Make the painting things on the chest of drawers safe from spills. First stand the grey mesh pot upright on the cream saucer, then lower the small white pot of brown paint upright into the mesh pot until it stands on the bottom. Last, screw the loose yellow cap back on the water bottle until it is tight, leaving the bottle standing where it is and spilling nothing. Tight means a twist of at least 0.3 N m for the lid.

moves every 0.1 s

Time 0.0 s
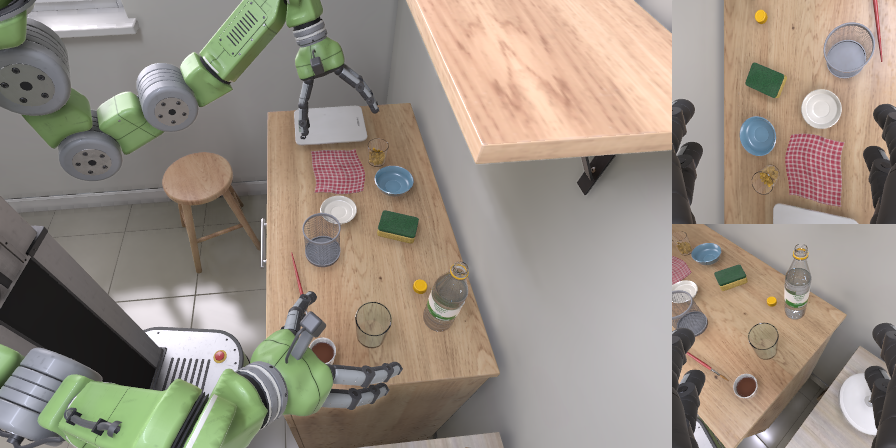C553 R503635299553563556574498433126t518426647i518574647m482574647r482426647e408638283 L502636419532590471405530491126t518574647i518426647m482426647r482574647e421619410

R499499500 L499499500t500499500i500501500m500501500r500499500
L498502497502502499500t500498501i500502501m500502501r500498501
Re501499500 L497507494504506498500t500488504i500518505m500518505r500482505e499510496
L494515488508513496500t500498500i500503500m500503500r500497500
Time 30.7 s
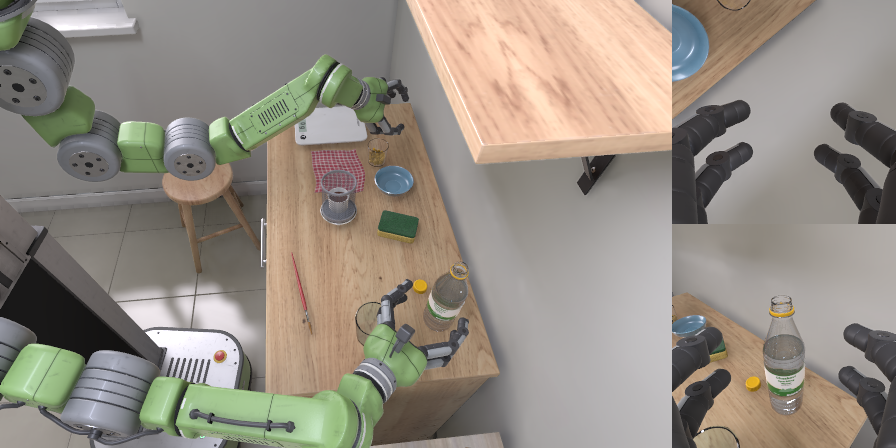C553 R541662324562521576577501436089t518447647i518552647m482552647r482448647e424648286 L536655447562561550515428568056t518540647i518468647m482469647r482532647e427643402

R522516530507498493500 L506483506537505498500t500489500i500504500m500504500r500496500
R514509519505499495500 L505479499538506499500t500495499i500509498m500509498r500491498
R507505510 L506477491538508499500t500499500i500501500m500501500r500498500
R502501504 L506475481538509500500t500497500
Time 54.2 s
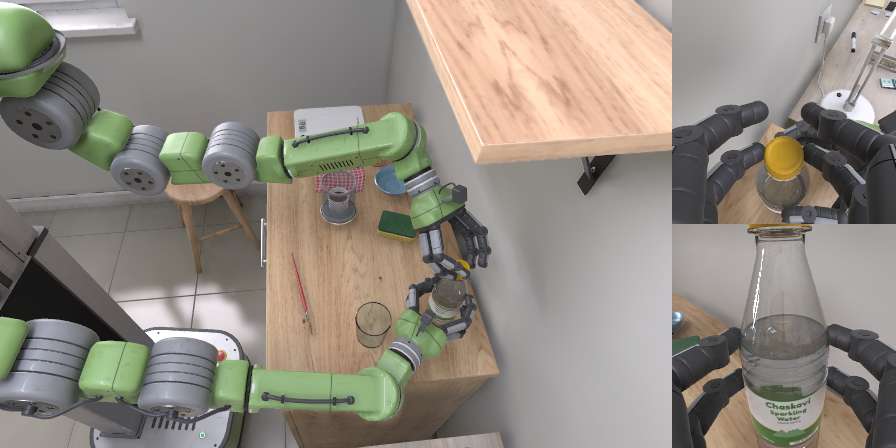C553 R556686342562513578578500438057t518464646i518537646m482538646r482464647e443654293 L558656341543553427413500450023t518520646i518481646m482478647r482522647e451635389

Rt500508499m500487498r500513498e503497500 L498499502499523501500e534463510
Rt500506499i500490499m500489499r500511498 L496499501500513500500m500506498r500491497
Rt500504499i500493499m500492499r500508499 L496499500500506500500m500507498
Rt500502500i500496500m500495500r500505500 Lr500490497
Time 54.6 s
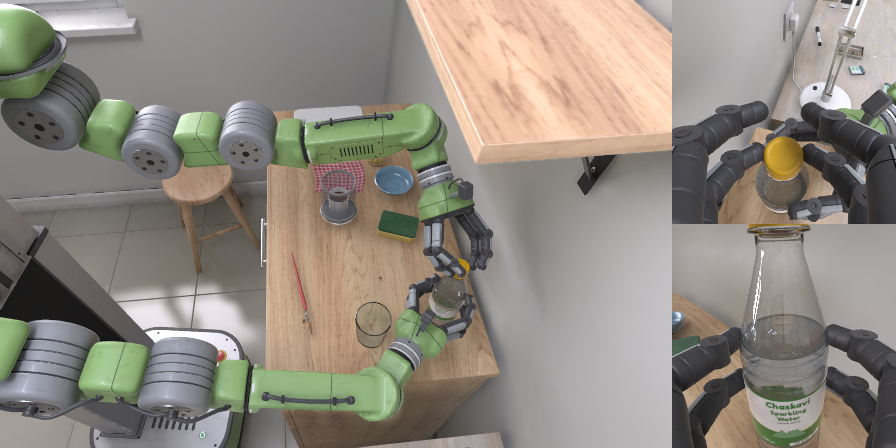C553 R556686342562513578578500438056t518465646i518537646m482538646r482465647e443654293 L557656341530553420406500465023t518520646i518481646m482478647r482522647e460626392

Rt500501500i500498500m500496500r500503500
L497500501m500508497r500490497
Rt500503499i500496499m500495499r500506499
Rt500506499i500492499m500491499r500509498 Lm500509497r500489496
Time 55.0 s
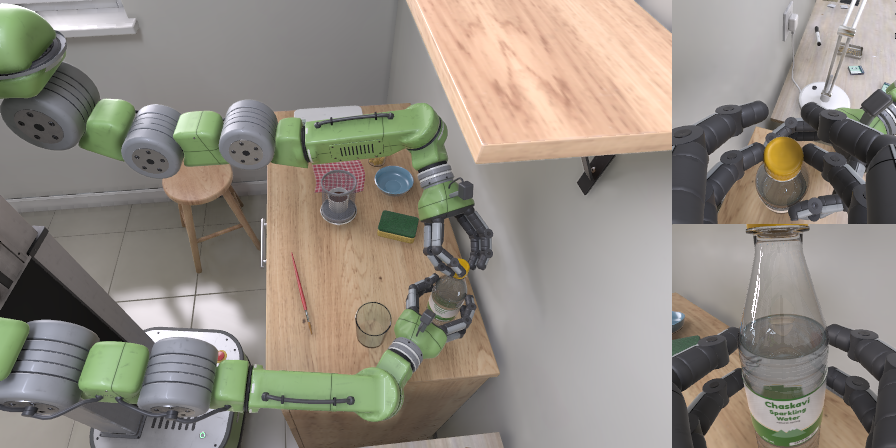C553 R556686342562513578578500438058t518463646i518537647m482538646r482464647e443654293 L557656342530553420406500465023t518520646i518481646m482478647r482522647e460625392

Rt500509498i500488498m500487498r500513497 L496500500
Rm500486498r500514497 Lr500488496
Rm500487499r500513498 Lm500510497
Rt501507499i500491499m500489499r500510499
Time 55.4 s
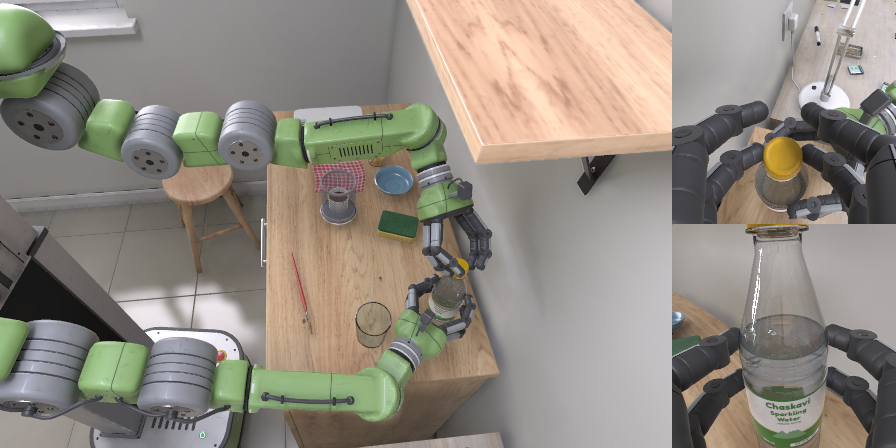C553 R556686342562512578578499438055t518465646i518536647m482537646r482465646e443654293 L557656342530553421406500465023t518520646i518481646m482478647r482521647e460626392

Rt501505499i500493499m500492499r500508499 Lm500511497
Rt500503500i500496500m500494500r500506500 Lt500505500i500495500m500507497r500493497
Rt500502500i500497500m500496500r500505500 Lt500508500i500492500m500502497r500497497
Rt500503500 Lm500501497r500499497
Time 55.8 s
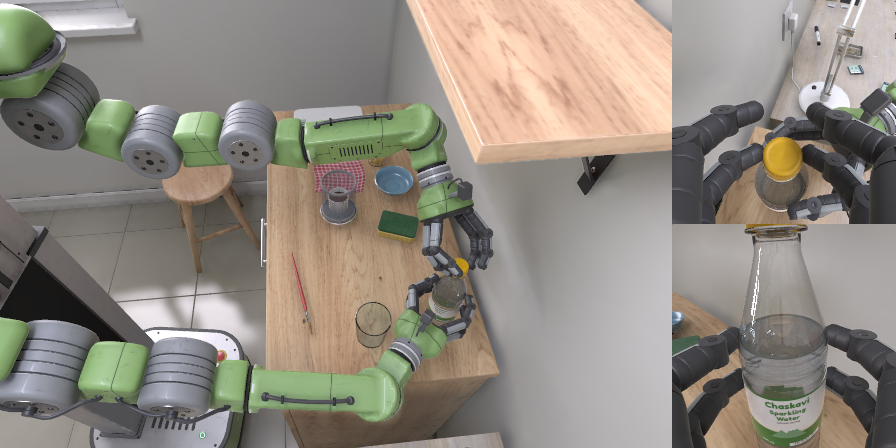C553 R556686342562512578578499438057t518463646i518537647m482538646r482464647e443654293 L557656342530553421406500465034t518525647i518476646m482477646r482521646e460626392

Rt500505499i500495499m500493499r500508499 Lm500500498r500500498
Rt500509499i500490498m500488499r500512498 Lm500500499r500501499
Rt500510498i500489498m500487498r500514497 Lm500499500r500501500
Lr500502500
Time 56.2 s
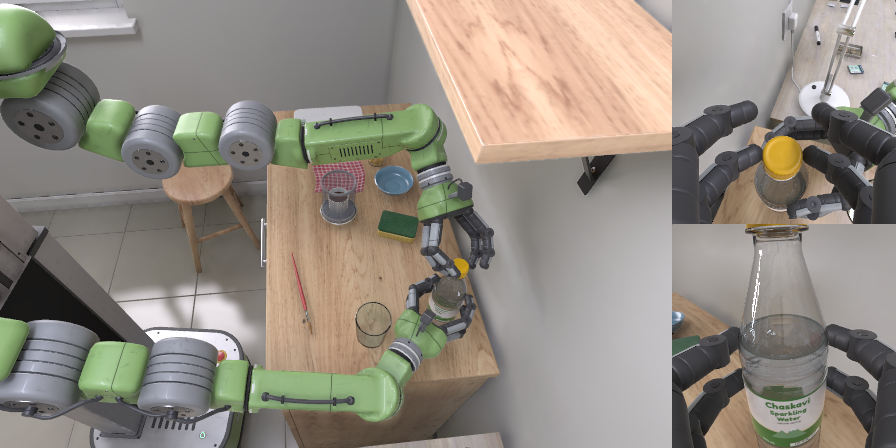C553 R556686342562513578578500438056t518465646i518536647m482538646r482465646e443654293 L557657342530553421406500465039t518527646i518473646m482476645r482523645e460626392

Rt500507499i500491499m500490499r500510499 Lm500499501r500502501
Rt500504499i500494499m500492499r500507499 L497498500500498500500m500498501r500503501
Rt500502500i500496499m500495500r500504500 L497499499500492500500m500497501r500504501
Rt500501500i500497500m500496500r500503500 L497500499500485500500m500498501r500503501
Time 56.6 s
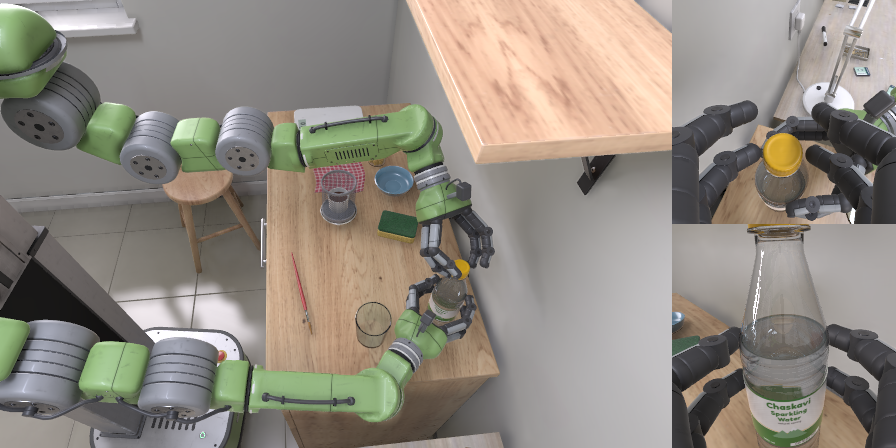C553 R556686342562512578578500438056t518465646i518537647m482538646r482464646e443654293 L557657342533553422408500461039t518527646i518473646m482474646r482526646e458629391

Rt500502500r500504500 L497499499500476500500
Rt500504499i500494499m500492499r500507499 L496498498500469500500
Rt500507499i500489498m500488498r500511498 L496499498500464500500
Rt500508499i500487498m500486498r500513498 L497498498500461499500
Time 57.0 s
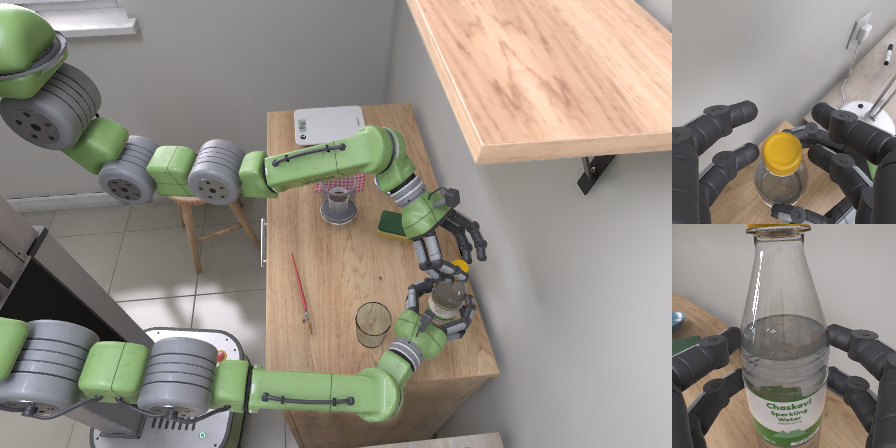C553 R556686342562512578578500438057t518464646i518537647m482538647r482464647e443654293 L557657342561554442431499427039t518527646i518473646m482473646r482528646e444643386

L498498498501460499500
Rt500507499i500490498m500488498r500511498 L499498497501460499500
Rt500505499i500492499m500491499r500508499 L499499497500460500500
Rt500503499i500495499m500494499r500506499e502497500 L499500498500459500500e502495466
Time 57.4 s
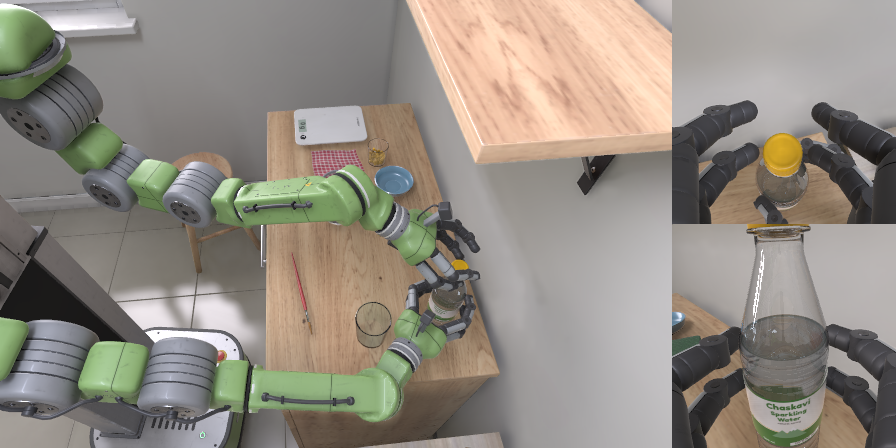C553 R556686342562512578578500438056t518465646i518536646m482538646r482465647e443654293 L557657343583554489487499401039t518528646i518473646m482473646r482528646e435647375

Rt500502500i500497500m500496500r500504500 L499499498501460500500
Rt500501500i500498500r500503500 L499498498501462499500
Rt500503500i500495499m500494499r500505499 L499498498501470499500
Rt500506499i500491498m500490498r500509498 L499498499501479500500
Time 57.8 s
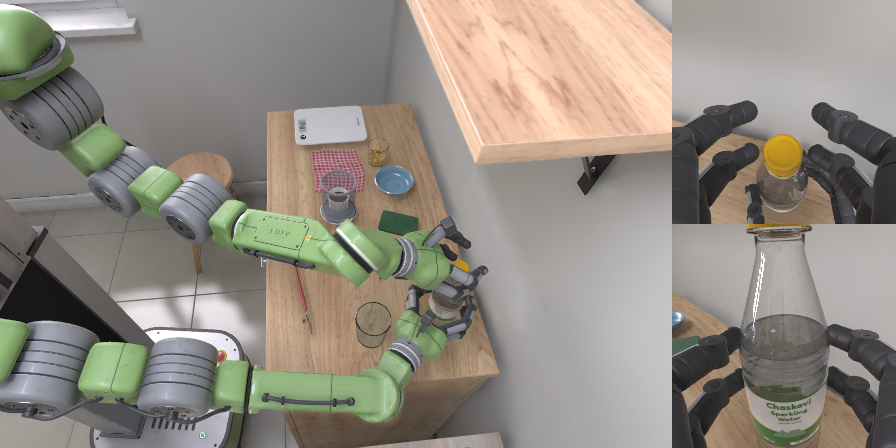C553 R556686342562512578578500438057t518464646i518537647m482538646r482464647e443654293 L557656343580553529534499406039t518528646i518473646m482473646r482528646e439640361

Rt500508499i500488498m500486498r500513498 L498499501501489500500
Rt500509499i500488498
Rt500508499
Rt500506499i500491499m500489499r500510498
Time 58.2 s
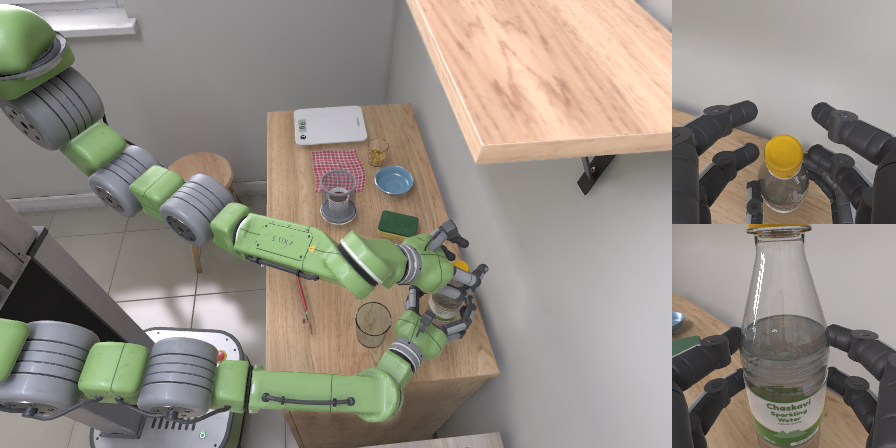C553 R556686342562512578578500438055t518465646i518537646m482538646r482465647e443654293 L557656343578553534540500408039t518528646i518473646m482473646r482528646e441638358

Rt500503500i500494500m500493500r500506499
Rt500501500i499496500m499495500r499504500
Ri499498500m499497500r499502500 L500499500
Rt500500499r499501500 L500499501500499500500
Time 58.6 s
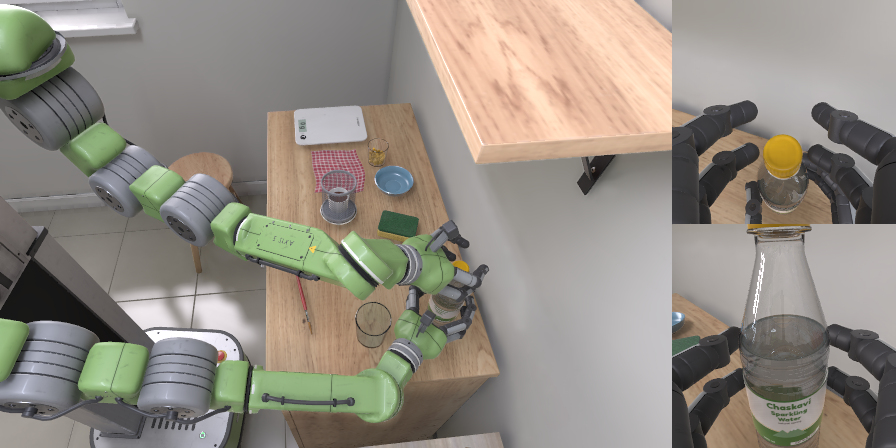C553 R556686342562512578578500438057t518464646i518538647m482539647r482464647e443654293 L557656343578553534540500408039t518528646i518473646m482473646r482528646e441637358

Rt500502499i499496499m499494499r499504499
Rt500506499i499491499m499490499r499509498
Rt500509499i499488498m499486498r499513498
Ri499487498r499514498
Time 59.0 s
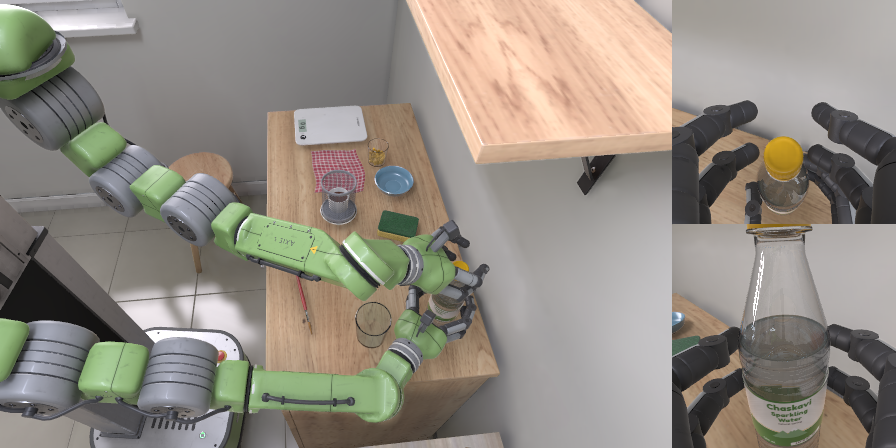C553 R556686342562512578578500438056t518465646i518537646m482538646r482464646e443654293 L558656343578553535541500409039t518528646i518473646m482473646r482528646e442637358

Rm499486498 Lt500495500i500505500m500505500r500496500
Rt500506499i499489498m499488498r499511498
Rt500504500i499492499m499491499r499508499 Lm500505500r500496500
Rt500502500i499495500m499494500r499505500 Lt500496500i500505500m500505500r500496500
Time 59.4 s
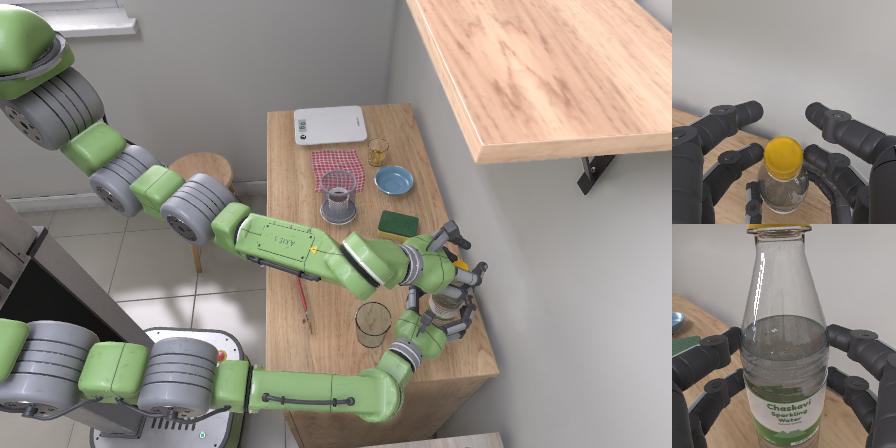C553 R556686342562512578578500438055t518465646i518537646m482538646r482465647e443654293 L558656343578553535541500409030t518523646i518477646m482477647r482524646e442637358

Rt500501500i499497500m499496500r499503500 Lr500496500
Rt500501500i499499500m499497500r499502500 Li500503499m500503499r500497499
Rt500501500i499498500 Lt500496499i500506498m500508498r500492498
Rt500504500i499493499m499492499r499507499 Lt500493497i500511496m500513495r500487496
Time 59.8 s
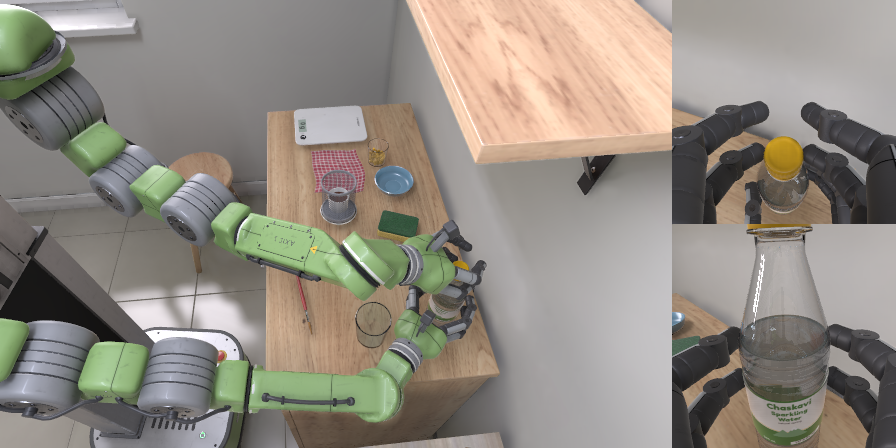C553 R556686342562512578578500438058t518464647i518538647m482539647r482464647e443654293 L558656343578553535541500409021t518519646i518482645m482478647r482522646e442637358

Rt500507499i499489498m499488498r499511498 L499499501500504500500t500493497m500514495r500487496
Rt500508499i499487498m499485498r499513498 L498499501500510500500
Ri499488498m499487498 L498499502500519501500t500505502i500492503m500501500r500497500
Rt500505499i499491499m499490499r499510498 L498500503499529501500t500506503m500502501
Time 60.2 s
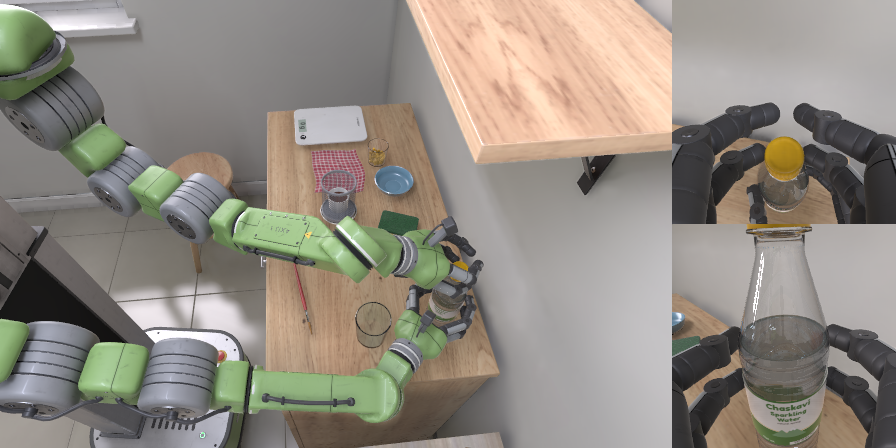C553 R556686342562512578578500438056t518465647i518536646m482538646r482464647e443654293 L558656343581554523527501404009t518514644i518489643m482479646r482522646e439641362

Rt500503499i499495499m499493499r499507498 L498500503499536500500
Rt500502500i499497500m499496500r499504499 L499500503500539499500r500495500
Rt500501500i499498500m499497500r499502500 L500500503500540500500m500504500r500494500
Ri499497500m499495500r499504500 L500501502499540500500m500504499
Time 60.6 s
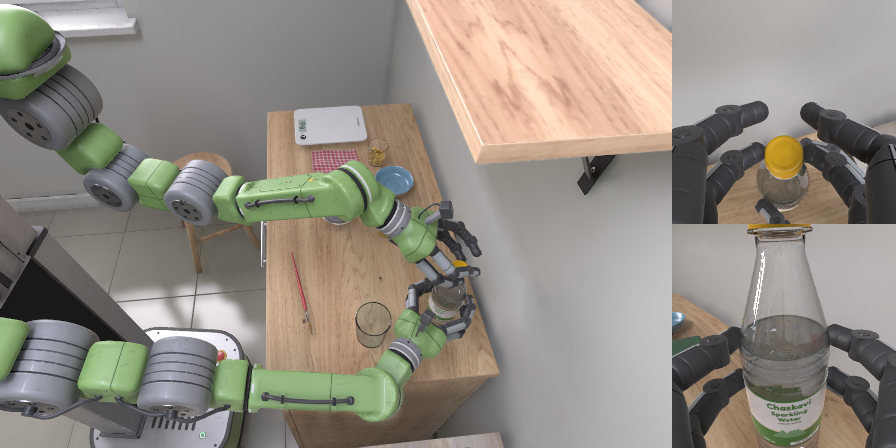C553 R556686342562512578578500438057t518464647i518538647m482539647r482464647e443654293 L557656342580554474469500405023t518519647i518480646m482478648r482523648e435646376

Rt500504499i499493499m499492499r499507499 L500501502499540500500m500505499r500493498
Rt500506498i499490498m499489498r499511498 L500501502499541500500r500493498
Rt500508499i499488498m499487498r499513498 L500501502500540500500r500492497
Rt500507499 L500501502500537500500m500506498
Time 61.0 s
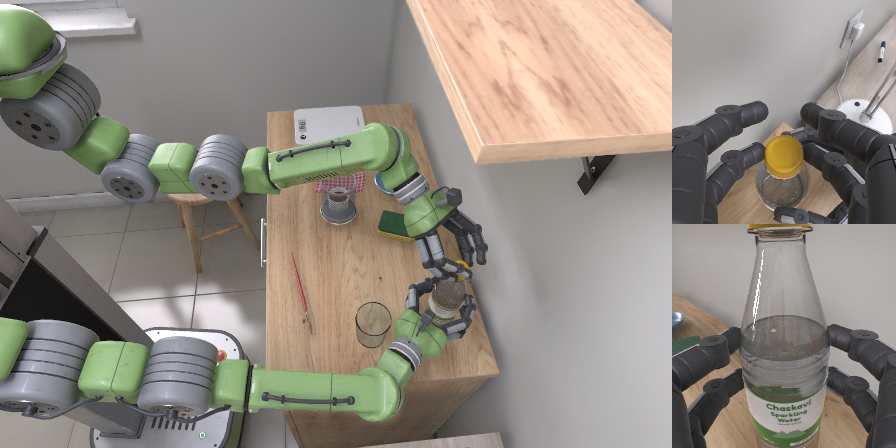C553 R556686342562513578578500438056t518465646i518537646m482538646r482464646e443654293 L557656342555553435423501436023t518519647i518480646m482478647r482522648e445641386

Rt500506499i499490499m499489499r499510498 L500500502499533501500r500491497
Rt500504499i499493499m499492499r499508499 L499500502499526501500m500506498
Rt500503500i499496500m499494500r499505500e503498500 L497499501500518500500m500506499r500490497e528468508
Rt500502500i499498500m499496500 L496499501501510500500
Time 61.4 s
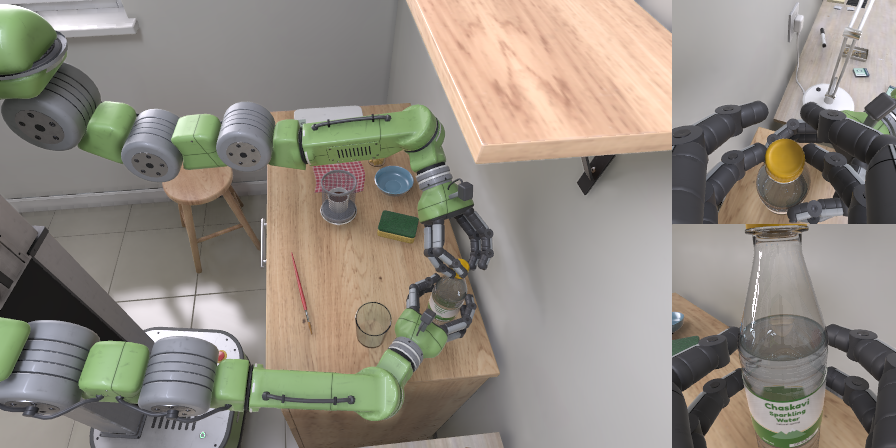C553 R556686342562513578578500438056t518464646i518536646m482538646r482464647e443654293 L558656341532553421408500462023t518519647i518480646m482480647r482522648e459626391

Lm500506499r500489496
Rt500504499i499496500m499494500r499507499
Rt500507499i499492499m499490499r499511498 L497500500500500500500
Rt500513497i499485497m499483497r499518496 Lt500504500i500496500m500502498r500493496
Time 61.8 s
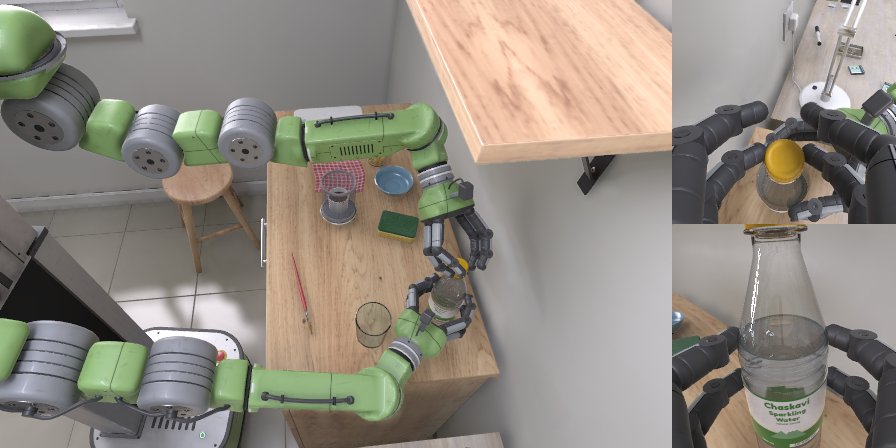C553 R556685342562513577578499438057t518463647i518536647m482538646r482464647e443654293 L557656341530553421406500465023t518519647i518480646m482479647r482522647e460624392

Rt500521495i499473493m499471493r499529492 Lt500510500i500490500m500496498r500499496
Rt500524493i500467490m500465490r500535489 Lt500513500i500488500m500490499r500504497
Ri500470491m500467491r500532490 Lm500489500r500506498
Rt500519495i499474493m499471493r499528492 Lm500491501r500508499
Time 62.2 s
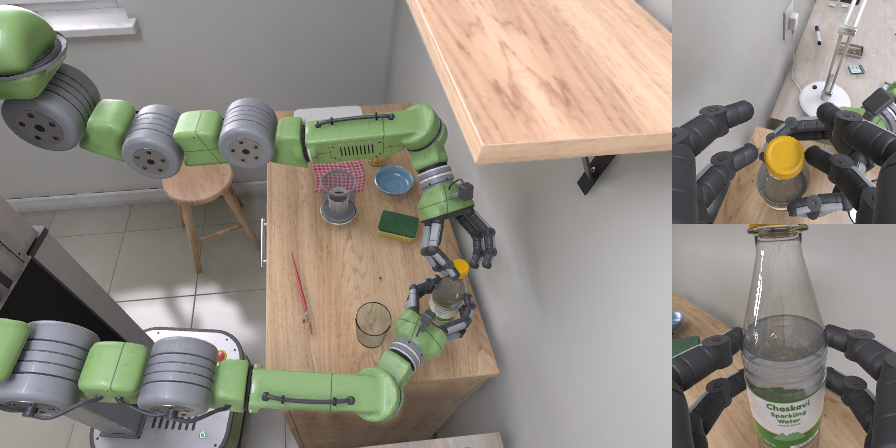C553 R556686342562513578578500438050t518467646i518534646m482535646r482467646e443654293 L557657342530553421406500465047t518532647i518469646m482470646r482526644e460624392

Rt500513497i499480496m499478496r499521495 Lr500507501
Rt500508499i499487498m499485498r499513498 Li500499500r500505502
Rt500504500i499493499m499491499r499508499 Lr500503502
Rt500502500i499497500m499495500r499504500 L497499500500498500500
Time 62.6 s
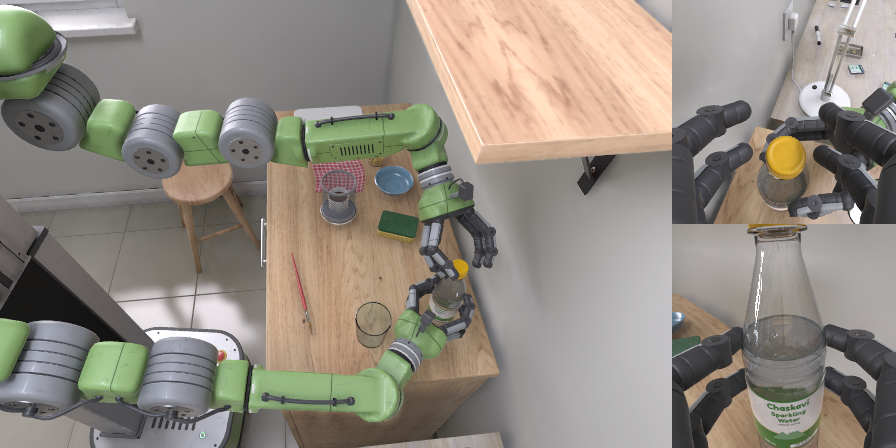C553 R556686342562512578578500438052t518466646i518534646m482536646r482466646e443654293 L557657342530553421406500465049t518533647i518468646m482467646r482532646e460624392

Rt500501500i499499500m499497500r499503500 L497499500500493500500
Rm499495499 L496499500500487500500
Rt500506499i499491498m499489498r499509498e503497500 L496499501500479500500e473536491
Rt500511498i499484497m499482497r499516497 L495498501500472500500e467539488
